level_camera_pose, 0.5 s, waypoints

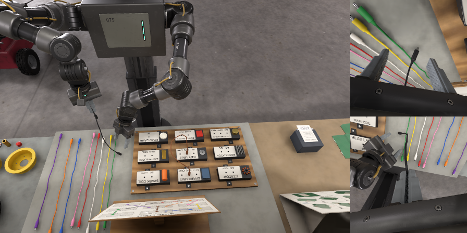R -349 683 573, 0 100 0, -88 0 -48, 3. L -283 960 581, -28 91 -31, 75 0 -66, 70. Base. Camera 1032, 0 79 62, 100 0 0
R413671393500600500412500452003 L429740395472591469575500434070 B500500500

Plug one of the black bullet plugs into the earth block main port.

R413671393500600500412500452000 L427749386484597482575500434044
